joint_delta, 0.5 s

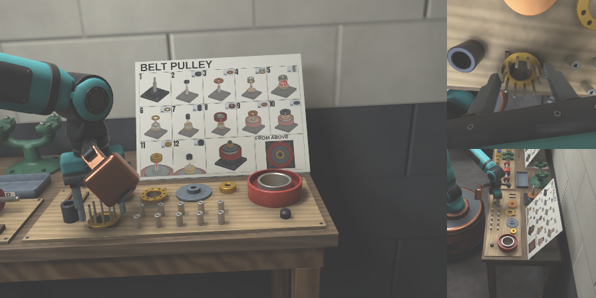R joints -3 -7 120 0 67 123, 556 23 31, 0 -1 -100, 86 -50 0, 64. Camera 195 -633 418, 69 63 -36, 66 -75 -5

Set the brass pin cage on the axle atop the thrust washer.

R499500502500497500460
